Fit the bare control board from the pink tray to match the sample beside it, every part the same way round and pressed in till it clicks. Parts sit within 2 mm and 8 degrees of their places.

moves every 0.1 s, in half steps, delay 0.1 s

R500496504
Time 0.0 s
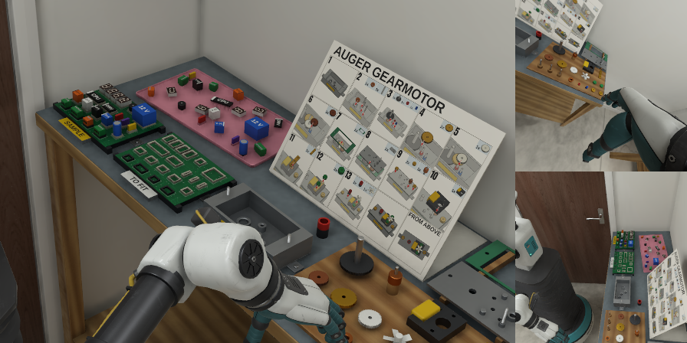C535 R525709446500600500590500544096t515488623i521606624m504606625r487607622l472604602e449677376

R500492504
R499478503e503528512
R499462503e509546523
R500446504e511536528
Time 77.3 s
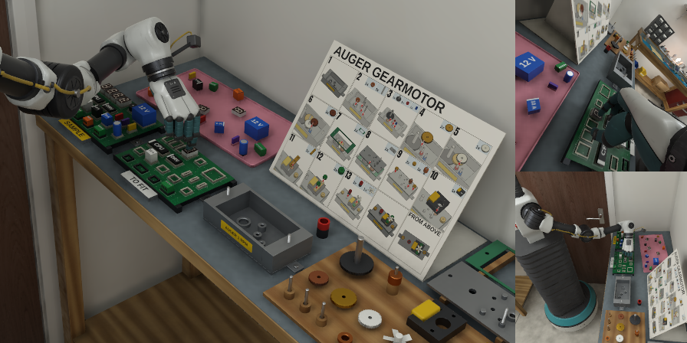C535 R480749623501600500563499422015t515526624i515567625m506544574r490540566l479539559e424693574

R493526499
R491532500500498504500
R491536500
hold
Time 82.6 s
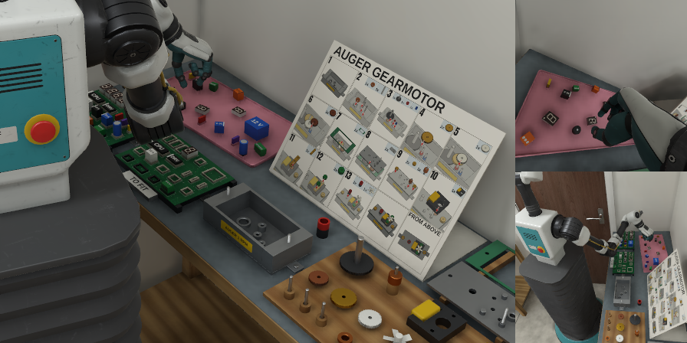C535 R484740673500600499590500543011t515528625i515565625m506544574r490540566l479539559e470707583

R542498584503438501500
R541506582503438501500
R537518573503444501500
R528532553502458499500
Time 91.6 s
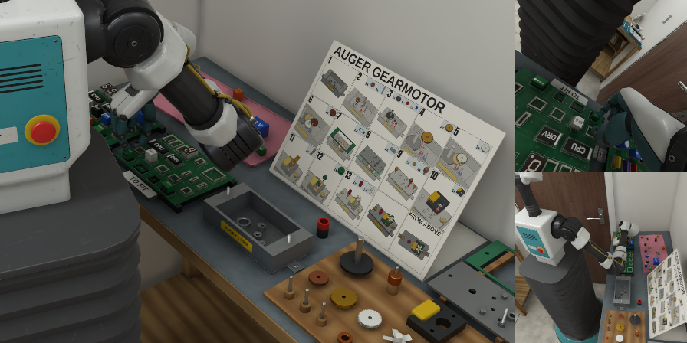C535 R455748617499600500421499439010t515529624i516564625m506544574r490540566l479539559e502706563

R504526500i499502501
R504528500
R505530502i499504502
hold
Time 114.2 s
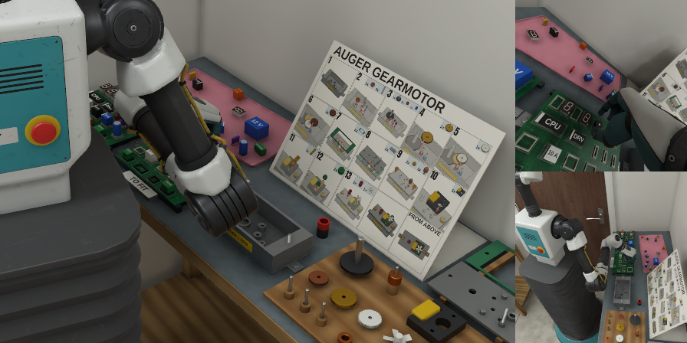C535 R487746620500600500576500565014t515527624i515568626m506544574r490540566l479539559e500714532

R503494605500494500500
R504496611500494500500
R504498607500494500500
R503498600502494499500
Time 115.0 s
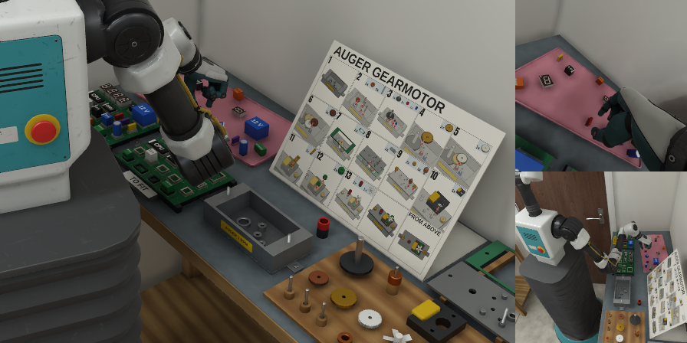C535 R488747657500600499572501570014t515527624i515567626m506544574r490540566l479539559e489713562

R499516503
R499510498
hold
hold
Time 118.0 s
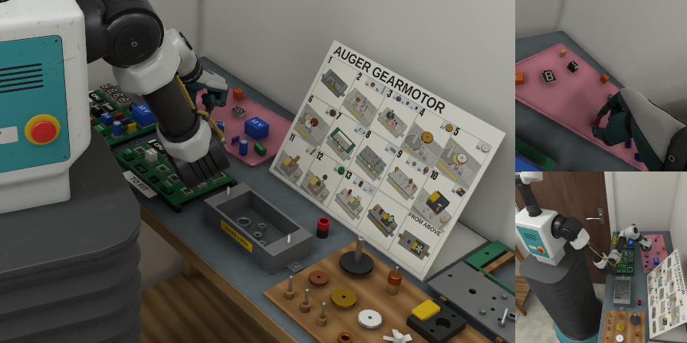C535 R488750655500600500570500571007t515530624i515561626m506544571r490541562l479539557e491714558

R489462408503504496500
R488476386503504496500
R485488376504504498500
R485496374504504498500
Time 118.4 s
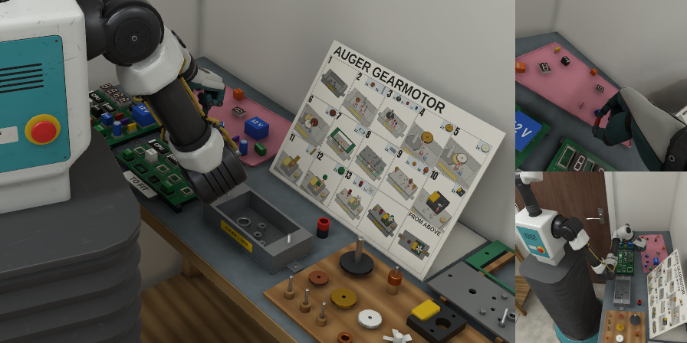C535 R487743636502600503572496569007t515530624i515561626m506544571r490541562l479539557e498714541

R485500374501504497500
R485500381501504497500
R486504391501504497500
R488514424
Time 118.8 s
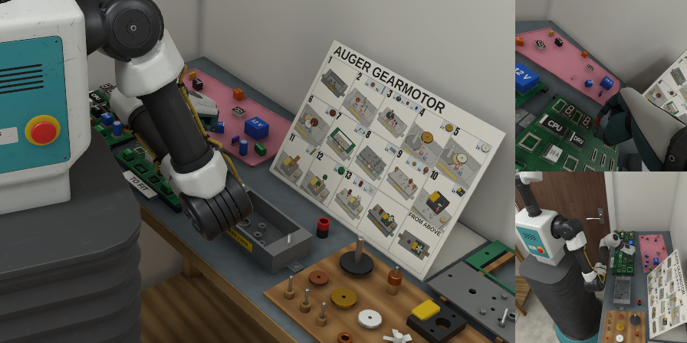C535 R485743612503600505574494567007t515530624i515561626m506544571r490541562l479539557e496715518

R492524451502502499500
R495526480
R497524493
R496512502
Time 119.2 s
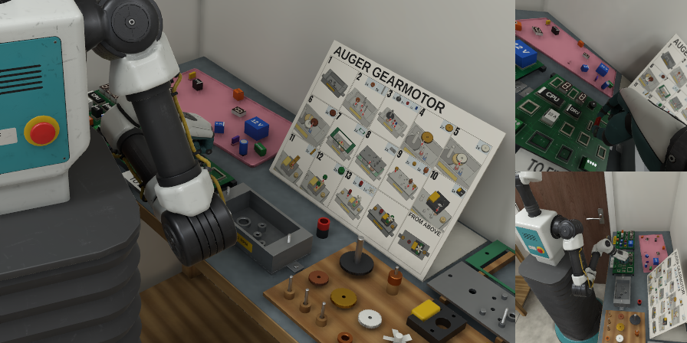C535 R484748602504600507575493566007t515530624i515561626m506544571r490541562l479539557e492714508

hold
hold
hold
hold
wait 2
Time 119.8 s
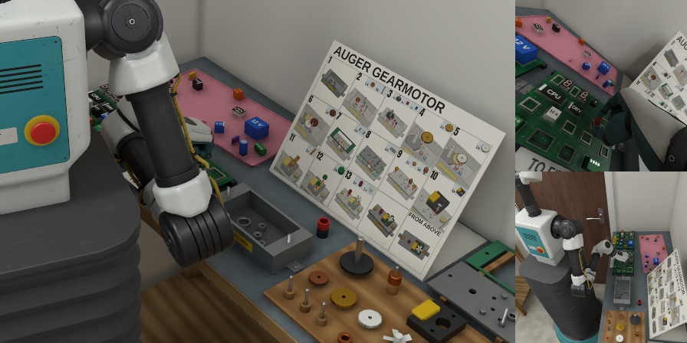C535 R484749602504600506574493566007t515530624i515561626m506544571r490541562l479539557e491714508

R497498504
hold
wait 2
R498502501494502507500
R499508503490506511500
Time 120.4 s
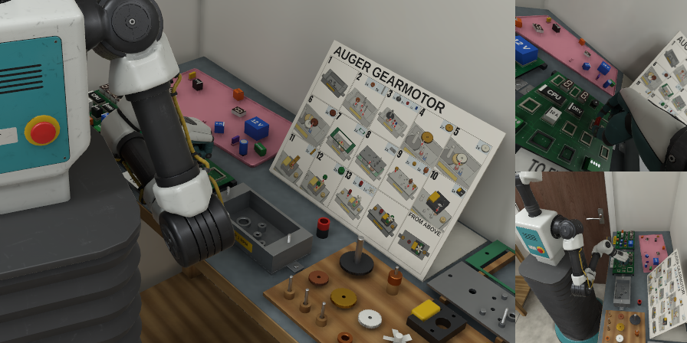C535 R484749603504600506575493566007t515530624i515561626m506544571r490541562l479539557e493714509

R499508503492504511500
R496508502495502504500
R496508500
R496506500
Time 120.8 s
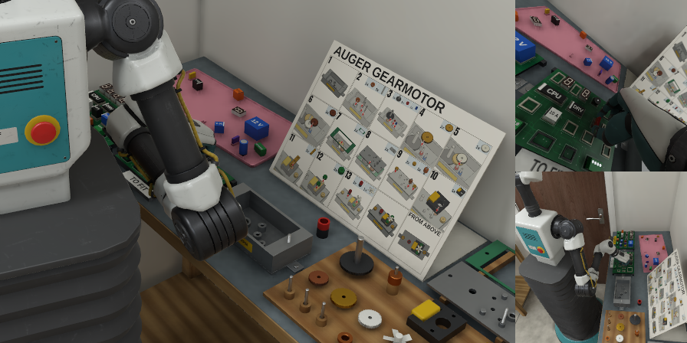C535 R484751603498600501576501565007t515530624i515561626m506544571r490541562l479539557e495713512

R496502502
hold
hold
R498500501
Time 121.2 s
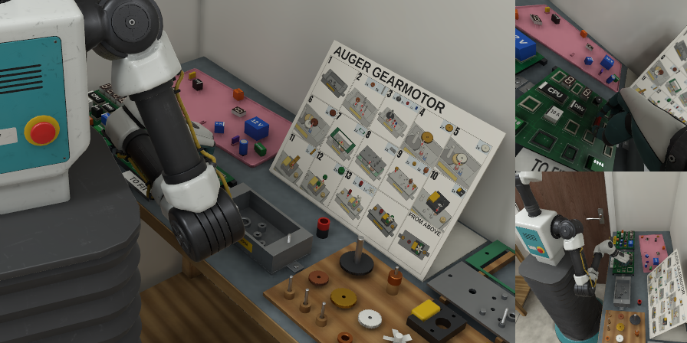C535 R483752603498600501576501565007t515530624i515561626m506544571r490541562l479539557e495713512

hold
R497500499504500498500
R496498500508500494500
R496500500508500494500
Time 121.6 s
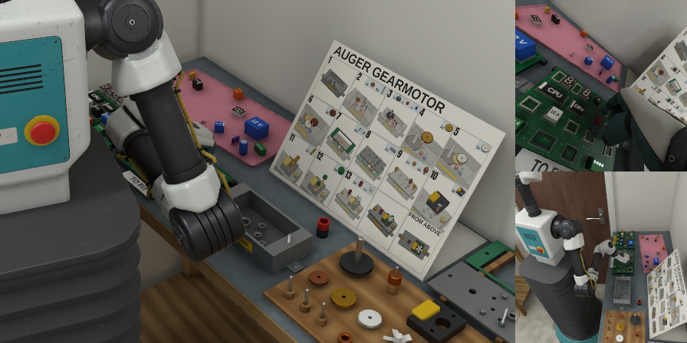C535 R484752603499600503576499565007t515530624i515561626m506544571r490541562l479539557e494714510

hold
R497502499t500501500i500499500
R497498499t501500500i500499500
Rt500498500i500502500
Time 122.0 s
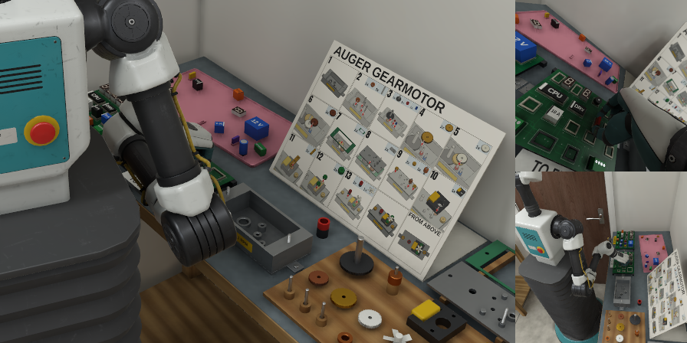C535 R483752603501600506576496565008t515530624i515561626m506544571r490541562l479539557e492714509

R496494500t500495500i500504500
R496488500
R496478500
R492472497i500503499m500500501r500500501
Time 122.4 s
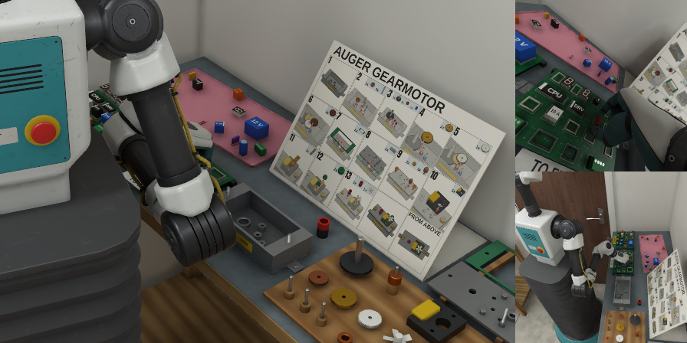C535 R483751602501600506576496565013t515527624i515565626m506544571r490541562l479539557e492714509

R488468493496500500500t500501500m500500502r500500502l500500502
R483476488492500502500t500501500
R481492487490500502500m500500502r500500502
R481508489
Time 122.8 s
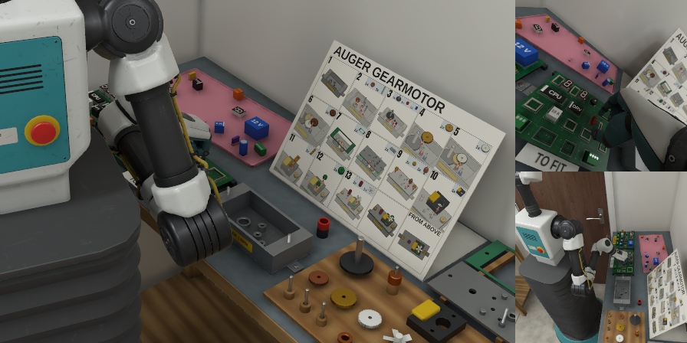C535 R481746600500600503576498565014t515526624i516567625m506544572r490541564l478539559e488715509

R488512494496500500500r500499501l501500501
R496512497m500500501r500499501
R499514498497500499500
R499518498
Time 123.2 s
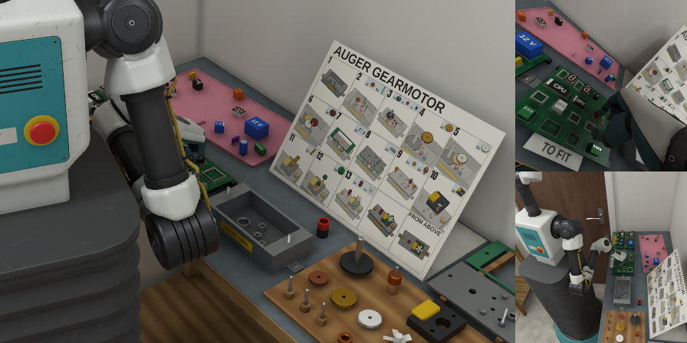C535 R480748599500600500576500565014t515526624i516567625m507544574r490540566l479539560e486716508

R496524497496500500500i499500501
R497530495
R498534492493500503500i499503502
R498536490
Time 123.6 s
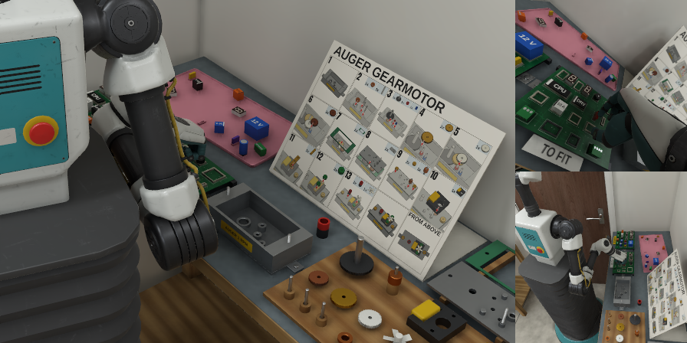C535 R480749600501600502576498565013t515526624i515564624m507544574r490540566l479539560e486716508

R498536490i499504502
Ri499505503
hold
Ri499506503
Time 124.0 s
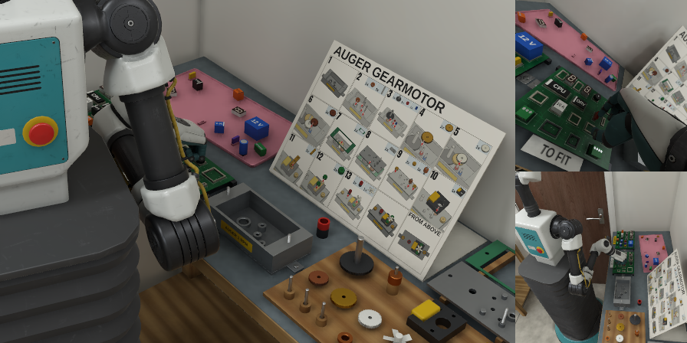C535 R480749600501600502576498565013t515526624i515564624m507544574r490540566l479539560e486716508

R497534493
R497516495491500504500i499507502
R497498499495500503500i499507502
R503488512i499507501
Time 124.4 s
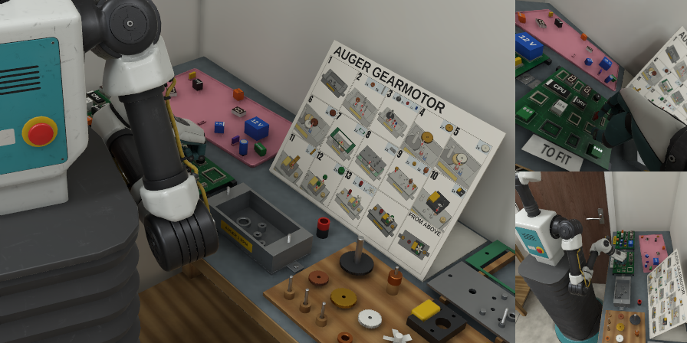C535 R480748599501600501576499565013t515526624i515566626m507544574r490540566l479539560e486716508

R507482530498502501500i499501500
R517478558498504501500t500503500
R524480584i501495499
R532486604500504500500t500502500i501496499
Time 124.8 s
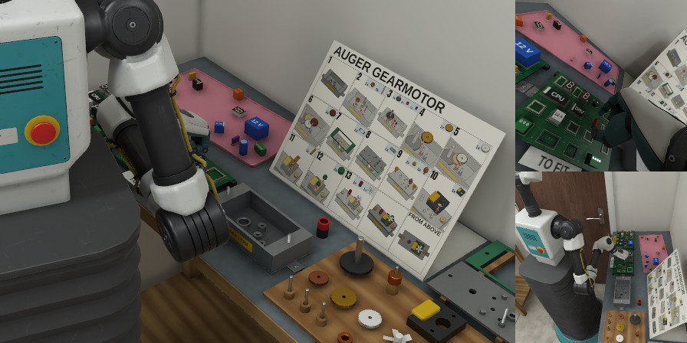C535 R483745607500600500577500564013t515528624i514568626m507544574r490540566l479539560e495716522

R535492612500506500500
R537496615500506500500
R537496615500506500500
R535496616502506499500
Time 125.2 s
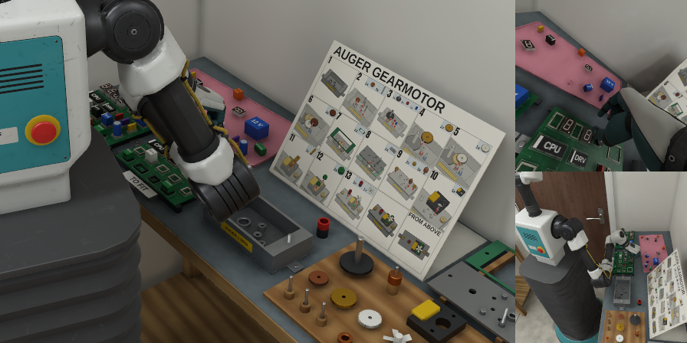C535 R490745630500600499579501561010t515529624i515565625m507544574r490540566l479539560e502712545

R535496616502506499500
R536498613502504499500
R537496615502504499500
R537498615502504499500
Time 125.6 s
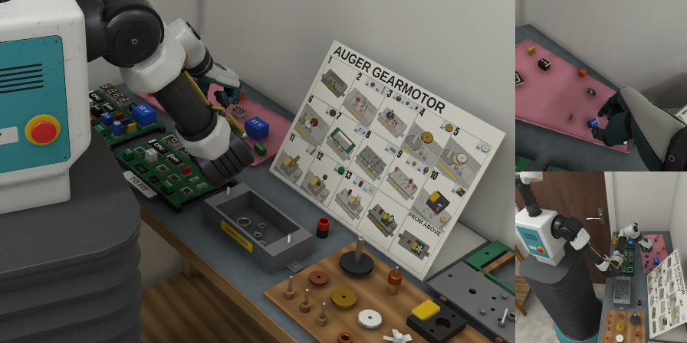C535 R498745654500600499582501558010t515529624i515565625m507544574r490540566l479539560e496709564

R536498613502506499500
R533498606
R530498594502504499500
R519506568
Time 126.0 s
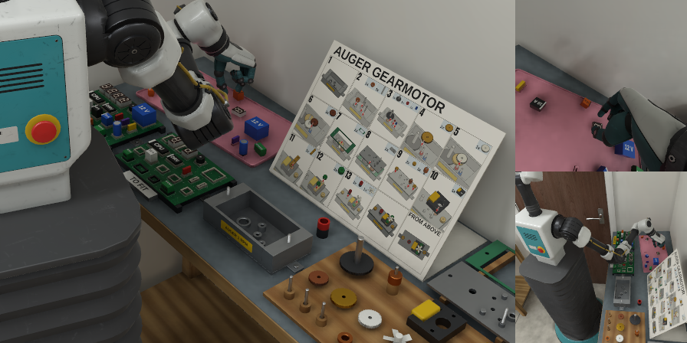C535 R506744677499600499584501555010t515529624i515565625m507544574r490540566l479539560e485702584

R512512543501502497500
R502518519
R500516504
hold
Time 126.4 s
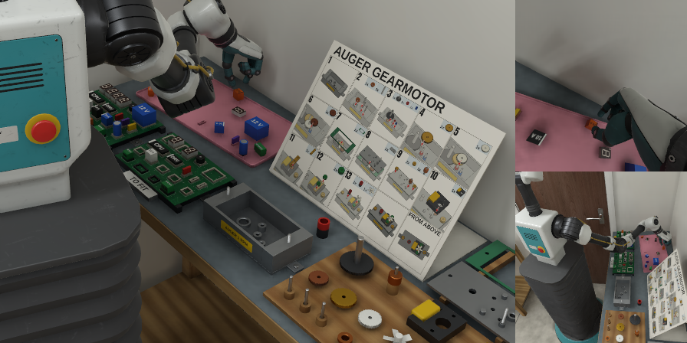C535 R509748685500600499585501553010t515529624i515565625m507544574r490540566l479539560e480697591

R497502495
hold
hold
hold
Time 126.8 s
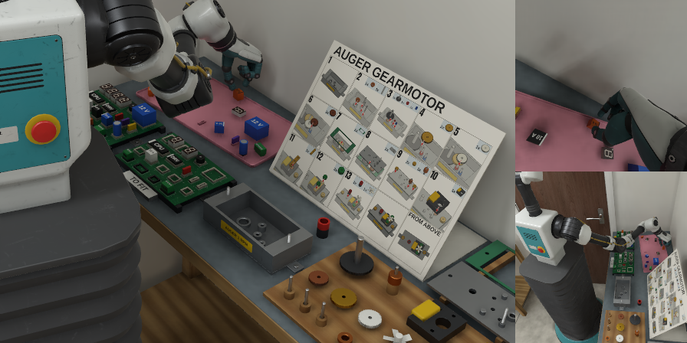C535 R508749685500600500585500553010t515529624i515565625m507544574r490540566l479539560e480698591

hold
hold
R499494494
hold
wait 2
